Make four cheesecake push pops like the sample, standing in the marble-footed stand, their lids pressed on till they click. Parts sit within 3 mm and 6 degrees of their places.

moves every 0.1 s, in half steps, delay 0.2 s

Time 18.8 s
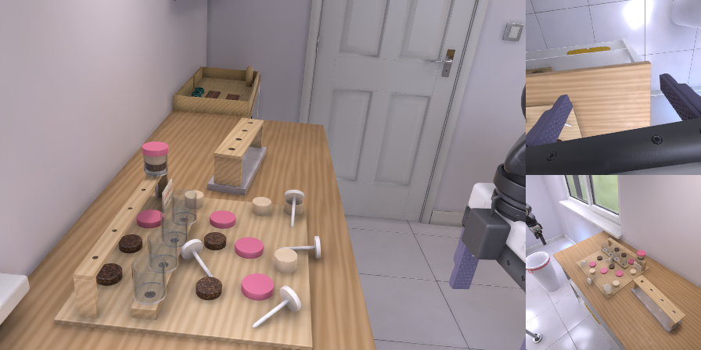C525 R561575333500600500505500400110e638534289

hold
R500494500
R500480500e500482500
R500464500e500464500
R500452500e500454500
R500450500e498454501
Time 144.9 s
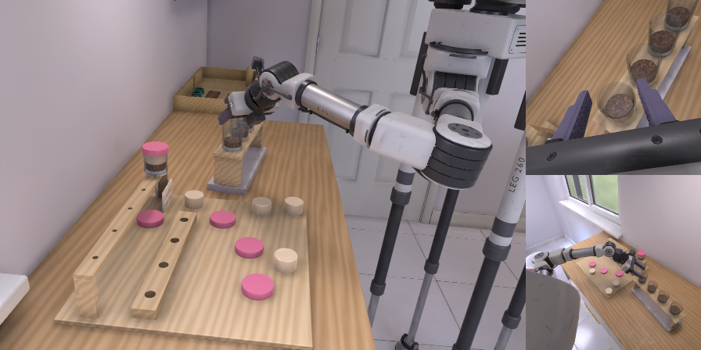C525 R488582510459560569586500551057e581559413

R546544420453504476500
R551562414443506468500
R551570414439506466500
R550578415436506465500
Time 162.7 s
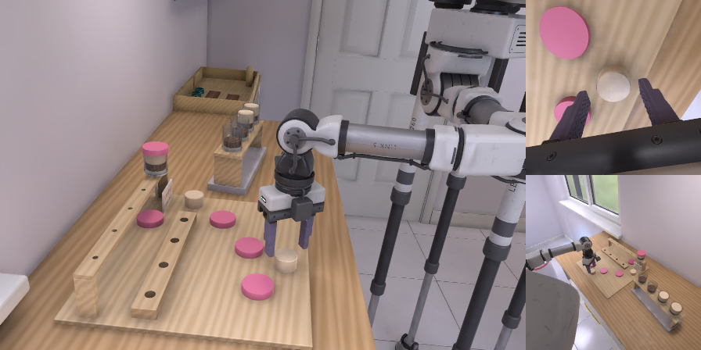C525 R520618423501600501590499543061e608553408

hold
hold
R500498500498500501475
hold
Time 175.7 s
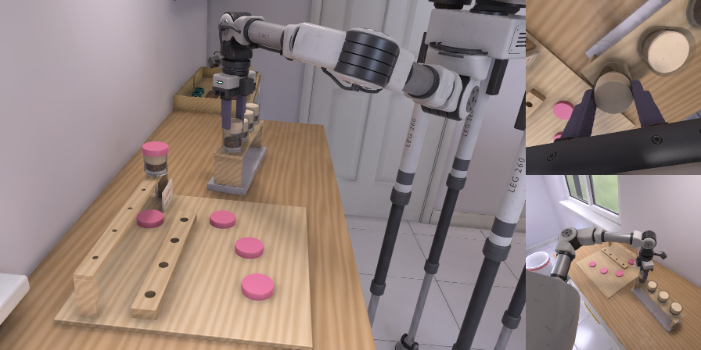C525 R488587509501600500557499582043e546528440

hold
hold
hold
hold
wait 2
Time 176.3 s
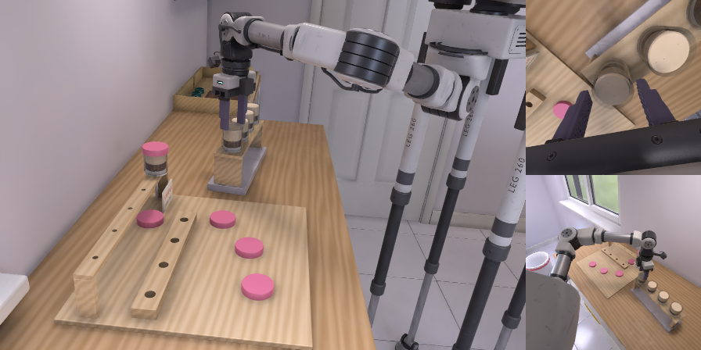C525 R488587509501600500557499582056e546528440

hold
R499488498
R499478496500500500517
R501472480
R500474460
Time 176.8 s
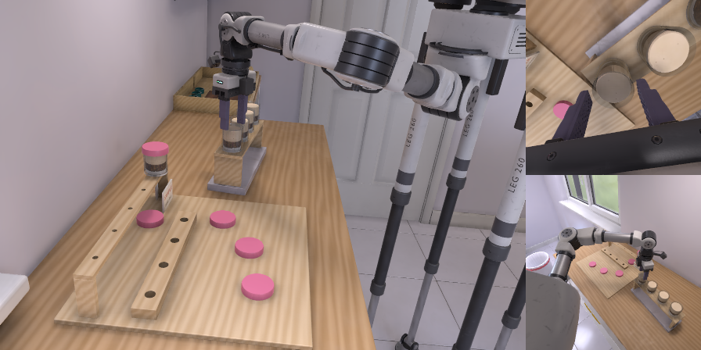C525 R488586509501600500557499582056e546528440

R499486429
R500506405
R500528390
R499544388
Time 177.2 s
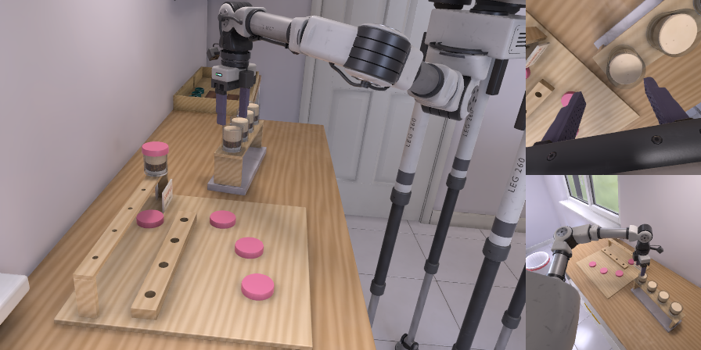C525 R488582501501600500557499582073e551526436

R498558391
R498566398
R500578409
R500582423
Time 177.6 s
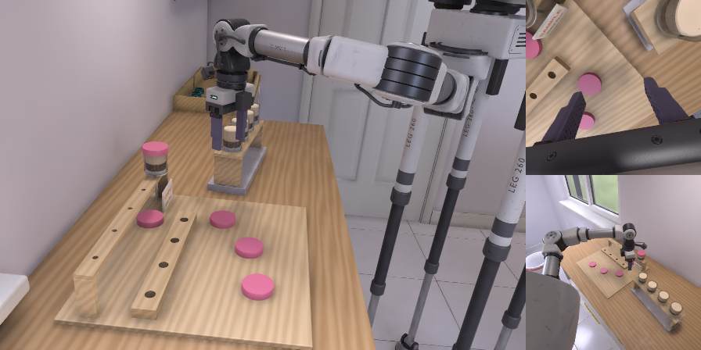C525 R487592475501600501557499582073e563534424

R498578446
R499568469
R500548486
R499530496
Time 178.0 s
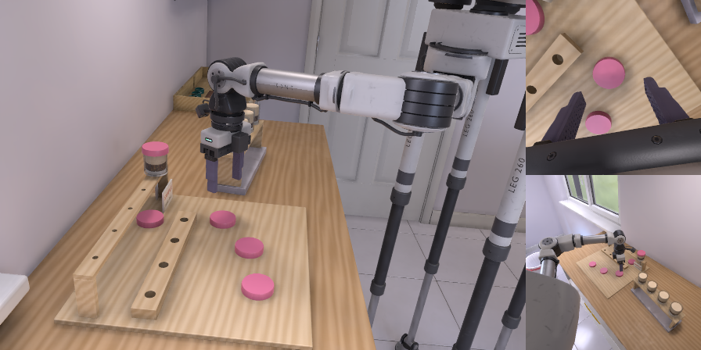C525 R487607462501600501557499582073e567541420

R500514500
hold
hold
R500526500500498500500
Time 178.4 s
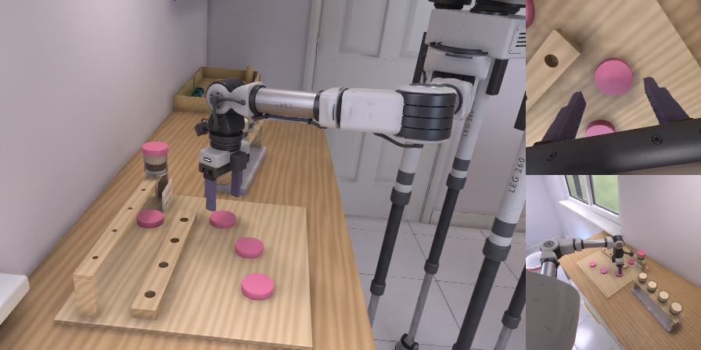C525 R487614460501600500557499582073e567545419

R500552500
R498558501
R498544501
R500524500
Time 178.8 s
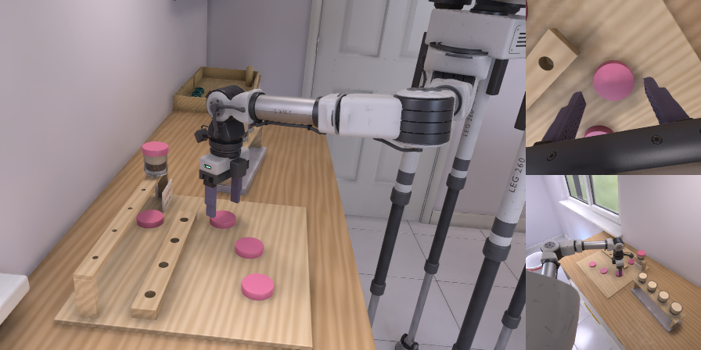C525 R488621460501600501556499583073e567549419

hold
hold
R500500500498500501471
hold
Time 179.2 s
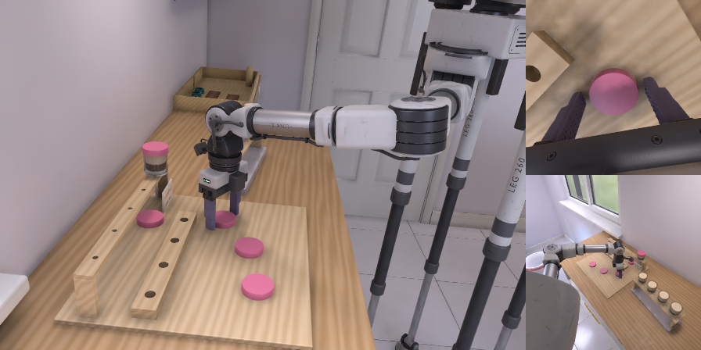C525 R487626460501600500556499583073e566550419

R500500500500500500500
hold
hold
hold
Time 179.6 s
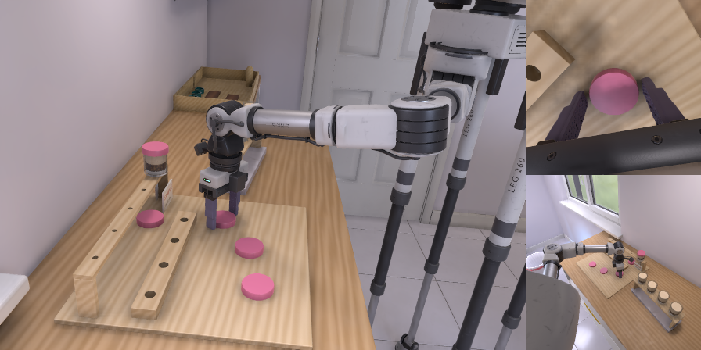C525 R487626460501600500556500583061e566550419

hold
hold
R500486500
R501468502
R501440509
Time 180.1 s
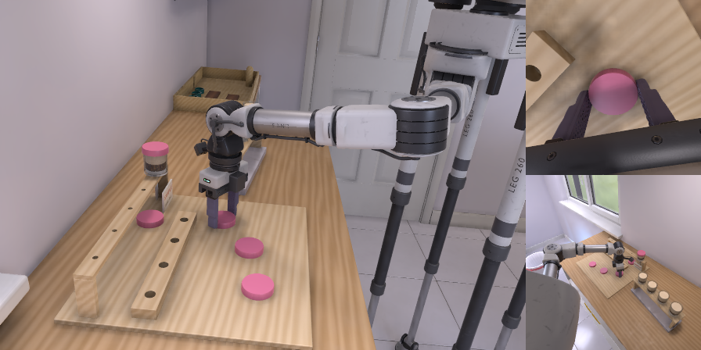C525 R487626460501600500556500583057e566550419

R502414518499502498500
R504396538498504497500
R508390559497504495500e477446523
R509396580494504494500
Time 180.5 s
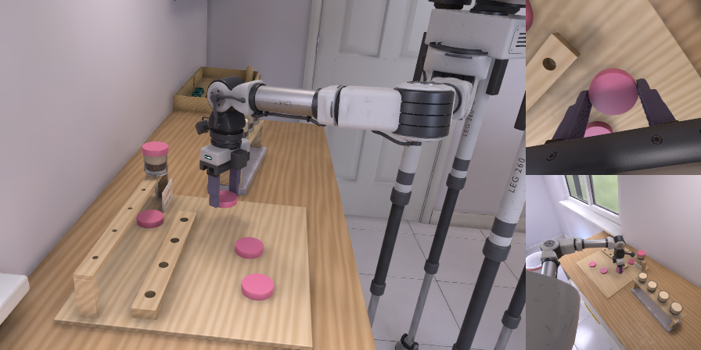C525 R488611463501600499557500582057e567544420

R510408592494504494500
R510422603495506492500
R512430609495506492500
R513440615495506492500
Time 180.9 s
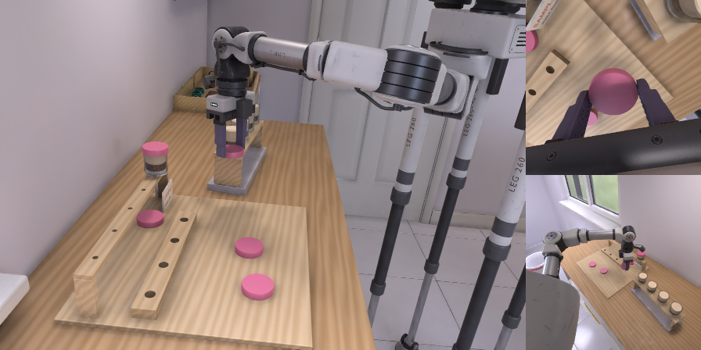C525 R490590480504600495559501580057e560532426

R514448620495506492500
R513456623496508493500
R513462625496508493500
R514470627496506493500
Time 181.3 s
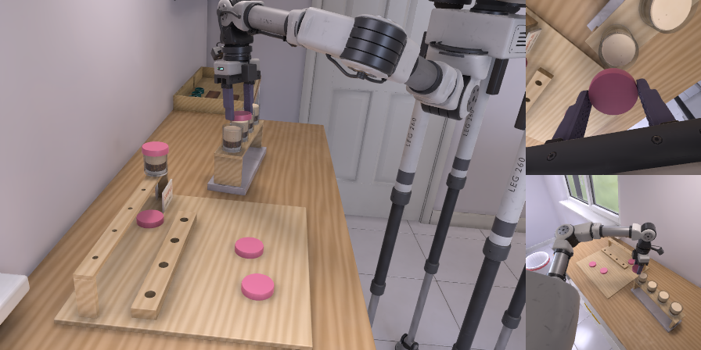C525 R492577505510599491563501578057e548523440

R512476628496506493500
R513486630496506493500
R513494630496504493500
R514508627497504495500
